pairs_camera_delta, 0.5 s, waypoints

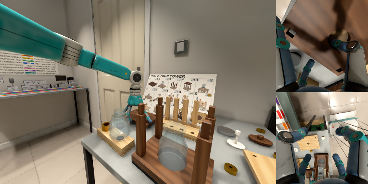R 396 -56 -97, 0 98 18, -100 0 0, 78, tips 0 -46 123, 45 0 123, 0 46 123, -46 0 123. L -14 138 499, 0 99 17, 65 -13 75, 56, tips 0 35 123, 94 0 111, 0 -35 123, -94 0 110. Base. Head 35 10. Camera 257, 0 -98 -18

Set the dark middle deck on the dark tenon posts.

R: position x=+0 y=+0 z=+0 grip=+1 thumb thumb_x=+0 thumb_y=-1 thumb_z=+0 index index_x=+0 index_y=+0 index_z=+0 middle middle_x=+0 middle_y=+0 middle_z=+0 ring ring_x=+0 ring_y=+0 ring_z=+0 | L: position x=+1 y=+5 z=+0 rotation rx=+0.1 ry=+0.0 rz=-0.1 grip=-8 thumb thumb_x=+0 thumb_y=-5 thumb_z=+0 index index_x=+3 index_y=+0 index_z=-3 middle middle_x=+0 middle_y=+4 middle_z=+0 ring ring_x=-2 ring_y=+0 ring_z=-1 | base forward=+0 left=+0 turn_left=+0.0
